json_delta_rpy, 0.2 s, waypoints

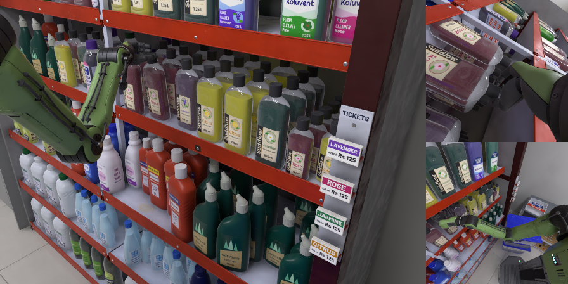R 728 -242 239, 76 -64 -13, 64 76 1, 23, tips 15 29 123, 22 72 126, 4 63 122, -12 65 122. Base. Camera -434 -622 534, 88 13 -46, 14 -99 0

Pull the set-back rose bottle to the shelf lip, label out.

{"arm": {"position": {"x": -2.4, "y": 3.1, "z": -4.7}, "rotation": {"roll": -0.1, "pitch": 0.5, "yaw": 0.3}, "grip": 0.08, "thumb": {"thumb_x": 1.1, "thumb_y": 23.0, "thumb_z": -8.0}, "index": {"index_x": -1.1, "index_y": -22.2, "index_z": -6.6}, "middle": {"middle_x": 1.0, "middle_y": 0.1, "middle_z": 1.0}, "ring": {"ring_x": 0.0, "ring_y": -0.1, "ring_z": 0.0}}}
